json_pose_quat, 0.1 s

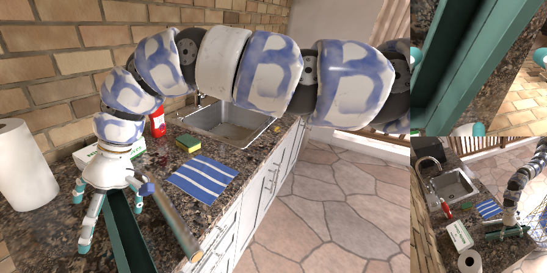R 696 323 1002, 0 38 -93, 0 93 38, 134, tips 0 -76 146, 64 37 147, -64 37 147. Camera 352 292 1345, 72 -49 -50, -57 -82 -1
{"arm": {"position": [0.696, 0.323, 1.002], "rotation": [0.001, -0.001, 0.981, 0.192], "gripper": 0.134, "thumb": [0.000, -0.076, 0.146], "index": [0.064, 0.037, 0.147], "middle": [-0.064, 0.037, 0.147]}}

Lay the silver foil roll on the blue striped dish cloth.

{"arm": {"position": [0.697, 0.322, 1.003], "thumb": [0.000, -0.075, 0.146], "index": [0.065, 0.037, 0.147], "middle": [-0.065, 0.037, 0.147]}}
